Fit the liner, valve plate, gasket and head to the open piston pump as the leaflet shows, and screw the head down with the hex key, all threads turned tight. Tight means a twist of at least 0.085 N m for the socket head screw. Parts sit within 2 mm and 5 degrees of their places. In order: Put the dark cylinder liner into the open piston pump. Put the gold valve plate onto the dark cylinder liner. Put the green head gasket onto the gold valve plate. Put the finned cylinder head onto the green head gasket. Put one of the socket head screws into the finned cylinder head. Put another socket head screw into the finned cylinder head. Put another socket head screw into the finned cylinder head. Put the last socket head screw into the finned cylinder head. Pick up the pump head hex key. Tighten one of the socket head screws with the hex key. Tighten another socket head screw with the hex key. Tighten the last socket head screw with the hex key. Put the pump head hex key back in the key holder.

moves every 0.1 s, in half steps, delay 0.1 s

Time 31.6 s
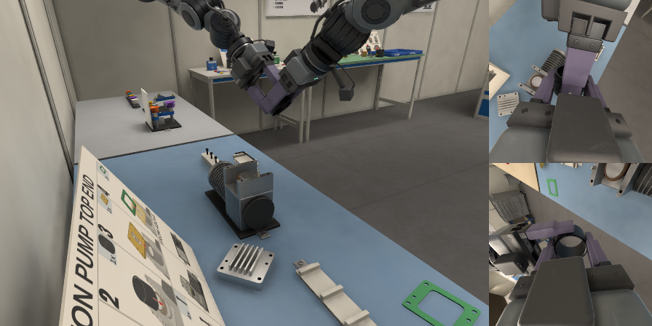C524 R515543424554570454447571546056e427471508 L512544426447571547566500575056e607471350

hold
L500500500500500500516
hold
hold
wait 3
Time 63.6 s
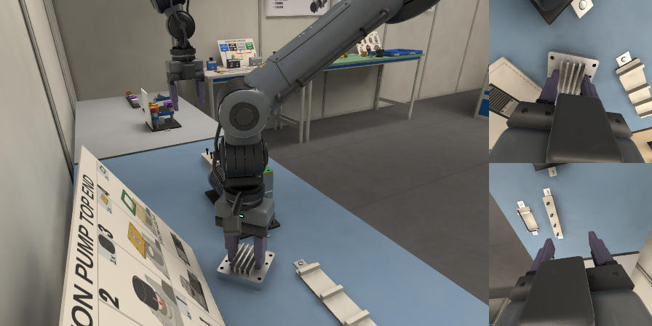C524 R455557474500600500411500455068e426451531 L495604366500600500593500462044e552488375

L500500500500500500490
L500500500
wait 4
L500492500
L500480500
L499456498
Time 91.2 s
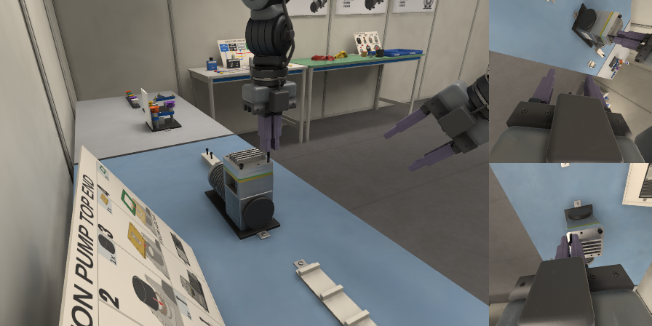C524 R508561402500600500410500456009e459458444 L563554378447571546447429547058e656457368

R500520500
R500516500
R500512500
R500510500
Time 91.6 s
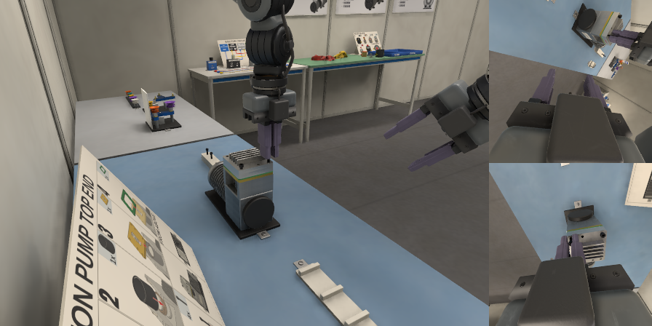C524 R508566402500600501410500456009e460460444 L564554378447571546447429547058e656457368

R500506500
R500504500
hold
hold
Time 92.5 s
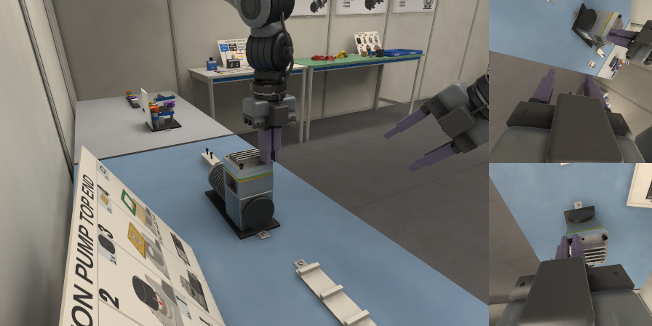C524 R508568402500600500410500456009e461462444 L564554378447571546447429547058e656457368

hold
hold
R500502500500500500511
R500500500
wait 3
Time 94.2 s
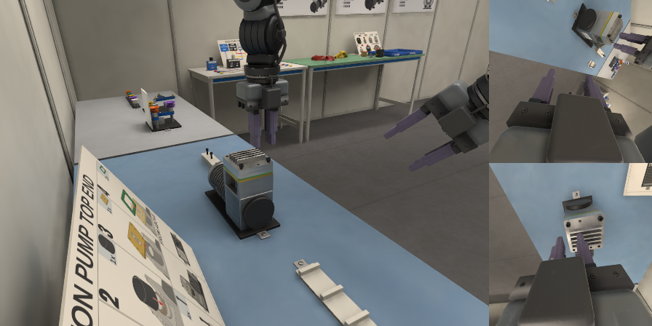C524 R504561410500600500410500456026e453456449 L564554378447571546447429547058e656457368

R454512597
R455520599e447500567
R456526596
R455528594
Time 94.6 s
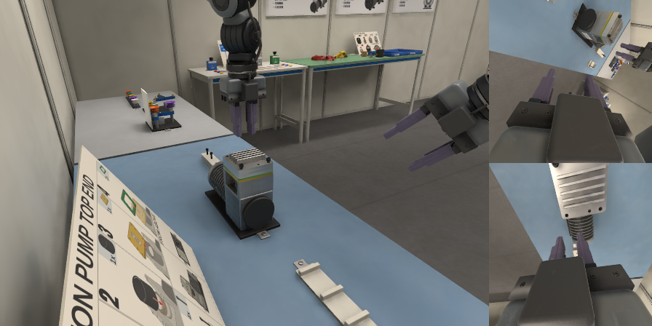C524 R494563431500600500410500456026e439456464 L564554378447571546447429547058e656457368

R454530597
R455534594e459524601
R455536592e465536616
R458538592e474544632
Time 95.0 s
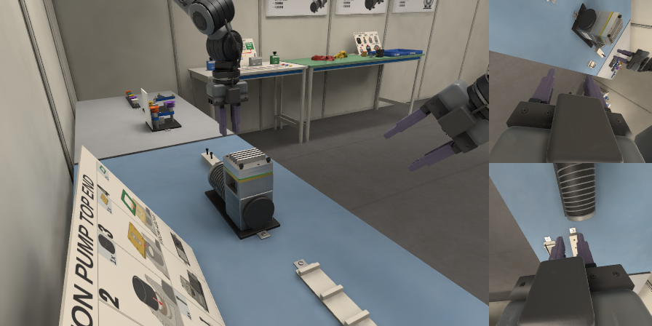C524 R483569452500600500410500456026e430460484 L563554378447571546447429547058e656457368

R458542592e484540639
R457544590e495526634
R457548588e506520629
R461552580e513516611
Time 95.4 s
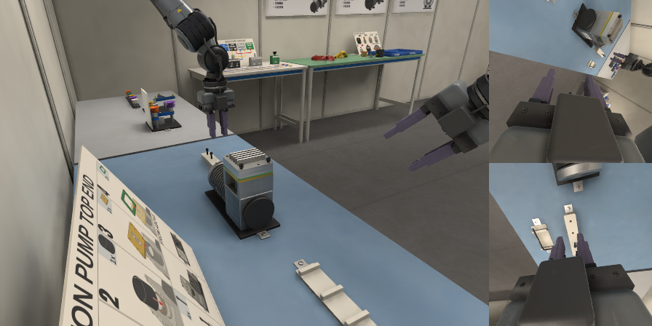C524 R475577470500600501410501456026e426468513 L564554378447571546447429547058e656457368

R466554569
R475546548
R485532528
R494516512
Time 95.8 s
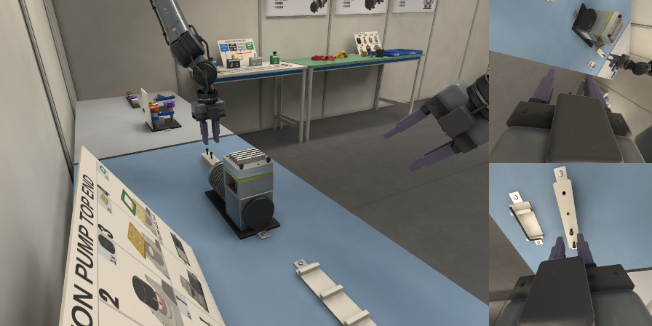C524 R466590487500600501410501456026e429470531 L564554379447571546447429547058e656457368

hold
hold
hold
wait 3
R502504499
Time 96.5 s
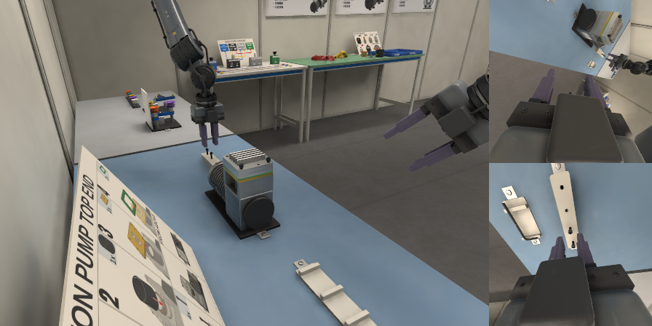C524 R466592489500600501410500456026e429471532 L564554378447571546447429547058e656457368

R502510499
R500518500
R500524500
R500526500498500501500e507520503
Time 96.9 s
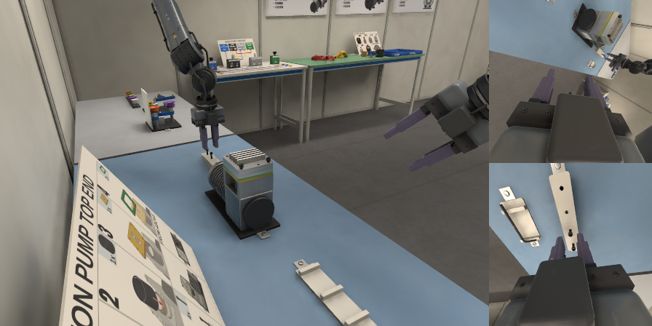C524 R466594489500600501410500456026e429472531 L563554378447571546447429547058e656457368

R502522499e507520507
R501516502
R499510498
hold
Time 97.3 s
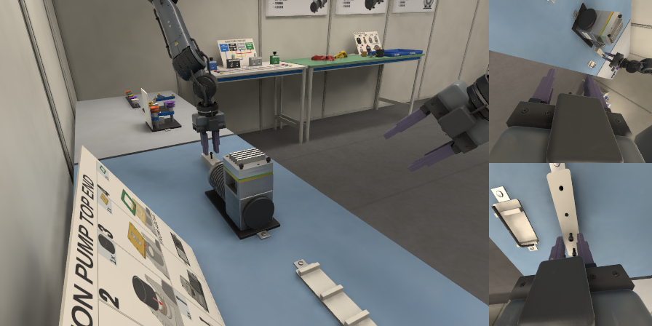C524 R466599489500600500410500456026e430476531 L564554378447571546447429547058e656457368

hold
R500500500500500500474
hold
hold
hold
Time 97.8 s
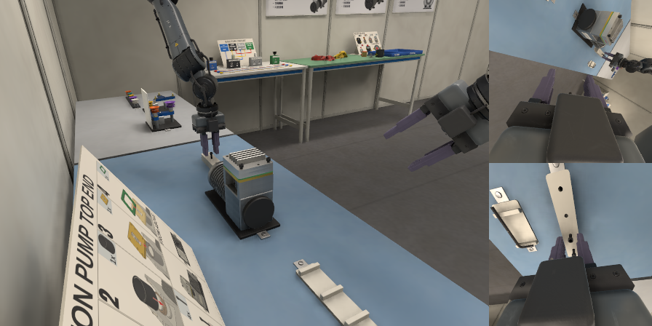C524 R466599488500600500410500456026e430476531 L563554378447571546447429547058e656457368

hold
hold
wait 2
R500492500
R500482500
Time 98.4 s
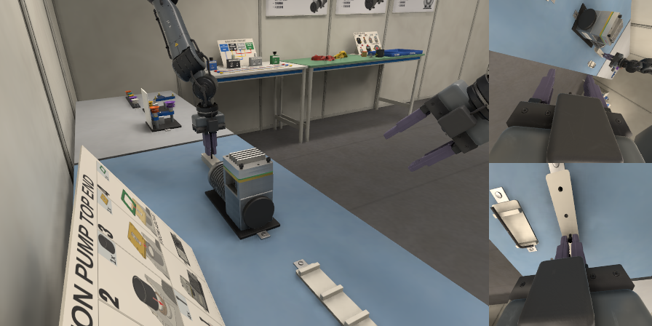C524 R466599488500600500410500456009e430476531 L564554378447571546447429547058e656457368

R500470500
R500458500
R499448496
R502442489
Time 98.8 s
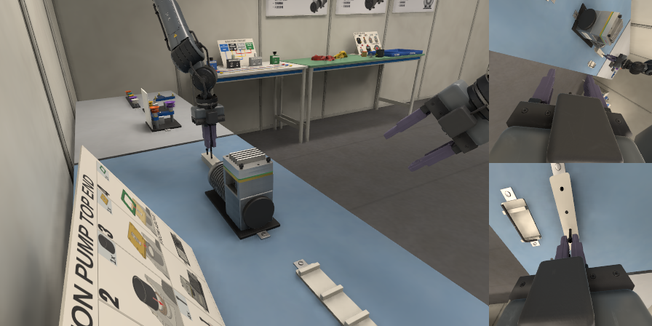C524 R466591489500600500410500456009e430473534 L564554378447571546447429547058e656457368

R508436470
R512432452
R517434434e482486434
R520438422
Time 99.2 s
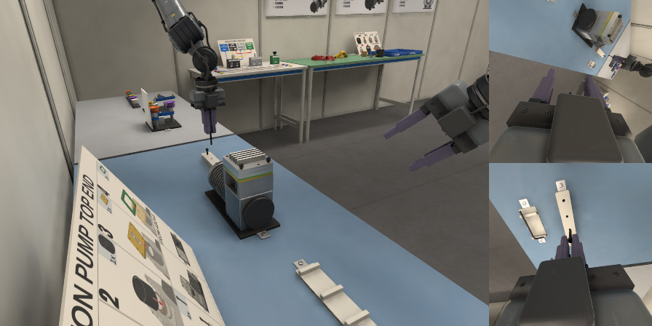C524 R468577481500600499410499456009e429468533 L564554378447571546447429547058e656457368

R521444413
R523448412
R523452409
R524454406e503480394
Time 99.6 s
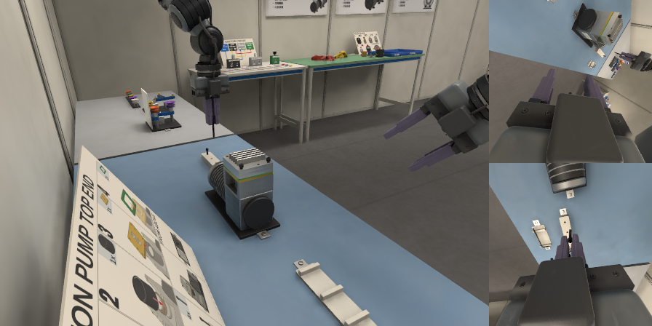C524 R473564462500600500410499456009e426466513 L564554378447571546447429547058e656457368

R523458405e508462391
R523460405e517450390
R524464404e522448398
R524468404e529466410
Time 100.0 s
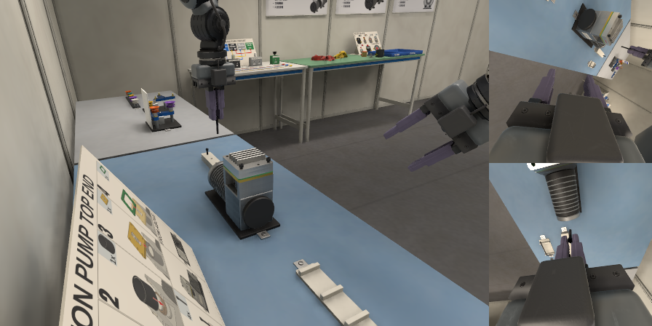C524 R478555441499600500410499456009e428459489 L563554378447571546447429547058e656457368

R525476401e535484418
R525486405e536492427
R522502420
R514516441
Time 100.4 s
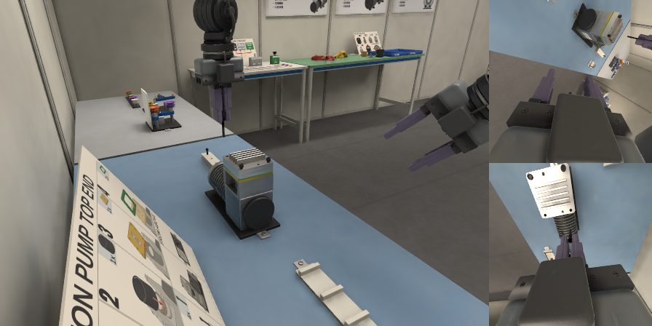C524 R483551420500600500410500456009e436454470 L564554378447571546447429547058e656457368

R507520465
R502516486
R500510497
hold
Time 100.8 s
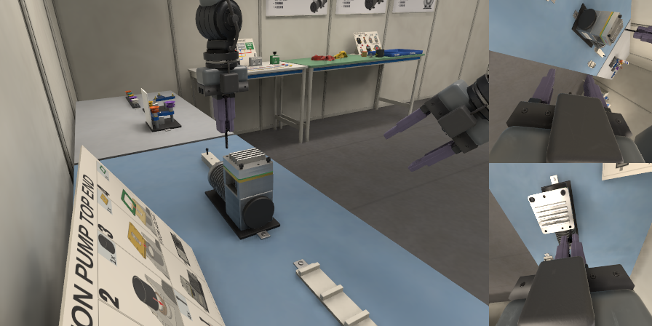C524 R485555413500600500410500456009e440456463 L563554378447571546447429547058e656457368

hold
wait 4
R500504500
R500510500
R500514500502498499500
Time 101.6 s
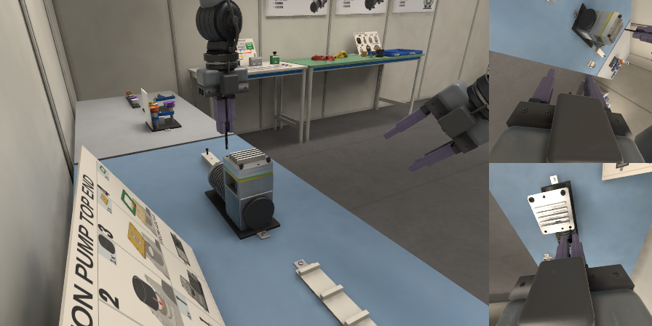C524 R485555413500600500410499456009e440457463 L563554378447571546447429547058e656457368

R500518500
R500518500499500498500
R500514500
R499510498
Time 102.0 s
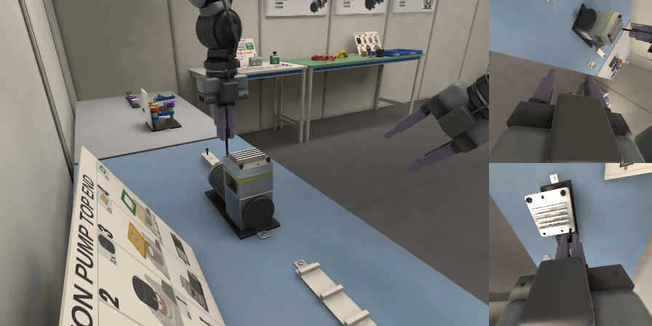C524 R485559413500600500411500455009e441459463 L564554378447571546447429547058e656457368

R499506498
hold
hold
R500504500
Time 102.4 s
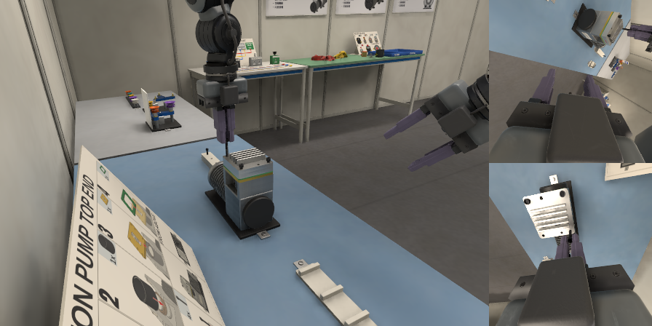C524 R485560413501600500411500455009e441460463 L564554378447571546447429547058e656457368

R500510500
R501516502
R501520502
R500520500
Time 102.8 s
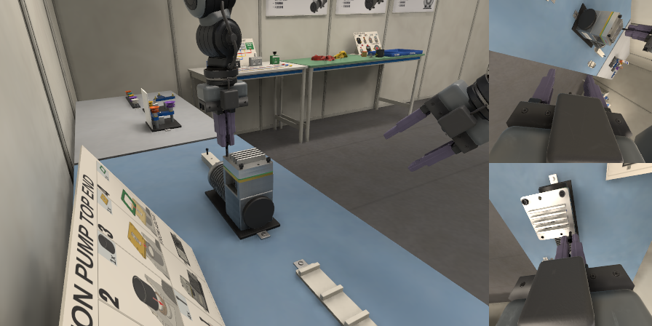C524 R485563413501600500411500455009e441461463 L564554378447571546447429547058e656457368

R499516498
R500512500
R500510500
R500506500
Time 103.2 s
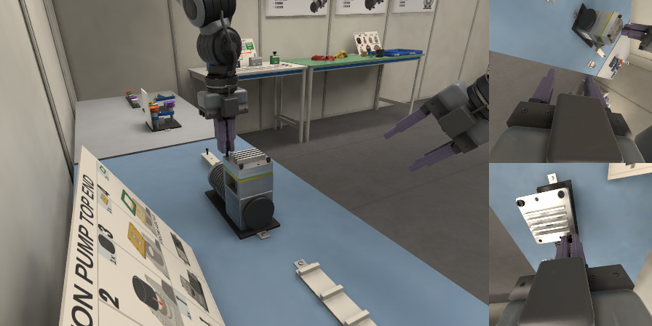C524 R485566413501600500411501455009e442464463 L564554378447571546447429547058e656457368

R502504499
hold
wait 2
R500502500
R500504500
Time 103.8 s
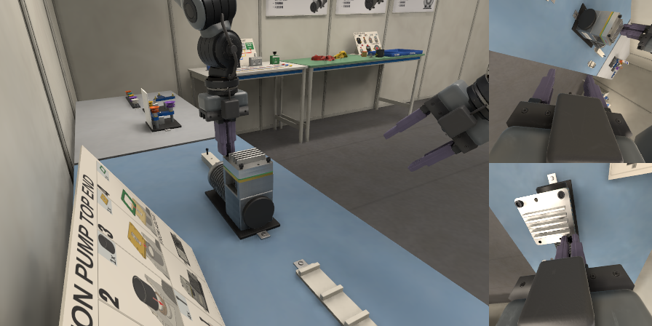C524 R485567413500600500411500455009e442464463 L563554378447571546447429547058e656457368

R500506500
R500506500
hold
hold
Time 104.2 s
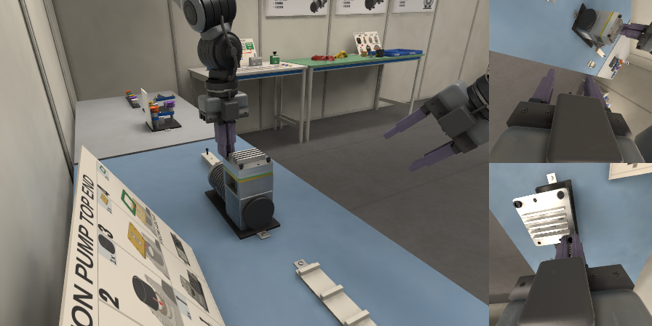C524 R484568413500600500411500455009e442465463 L563554378447571546447429547058e656457368

R500500500500500500511
hold
hold
hold
hold
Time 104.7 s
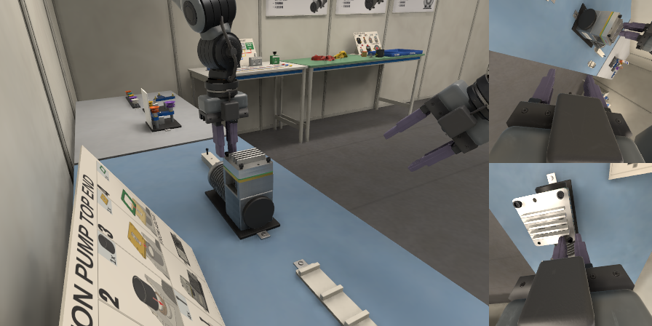C524 R484568413500600500411500455020e442465463 L564554378447571546447429547058e656457368

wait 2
R501492502
R501482504e496484501
R494472516e489476508
R487468534500500500506
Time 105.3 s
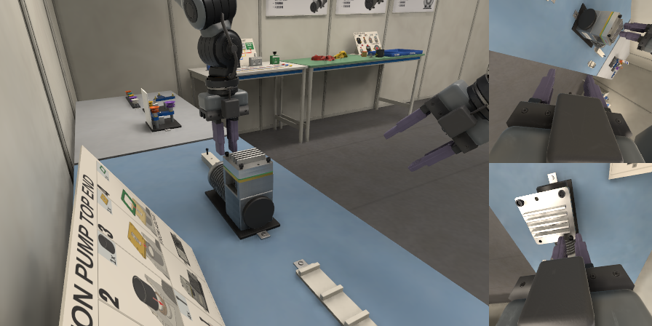C524 R485566414500600500411500455020e442464463 L564554378447571546447429547058e656457368

R482476560
R478486580
R475502592
R475514595
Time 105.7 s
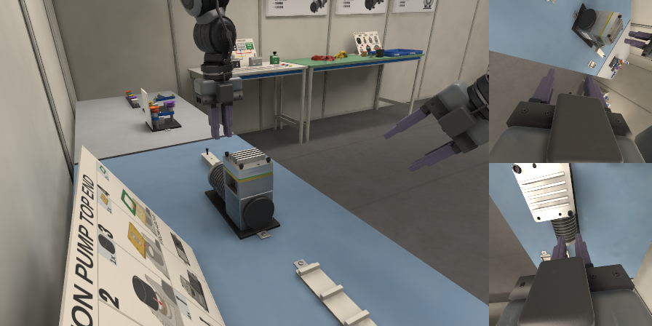C524 R481561426500600500411500455020e435460473 L564554378447571546447429547058e656457368

R476520596e470506581
R475524595e474500580
R473528593
R473530593
